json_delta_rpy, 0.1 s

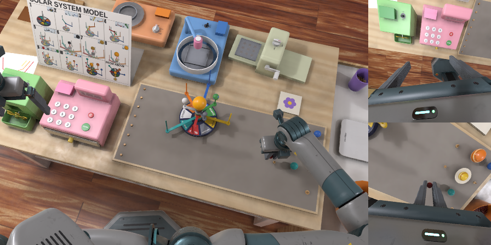R 384 -550 71, 1 0 -100, 2 -100 0, 18. L 492 246 305, 0 0 -100, 0 -100 0, 128. Base. Camera 83 -232 1177, 37 -1 -93, -4 -100 -1

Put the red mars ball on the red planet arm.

{"right": {"position": {"x": 8.7, "y": 23.7, "z": 12.8}, "rotation": {"roll": 0.4, "pitch": -0.3, "yaw": 10.3}, "grip": 0.00}}
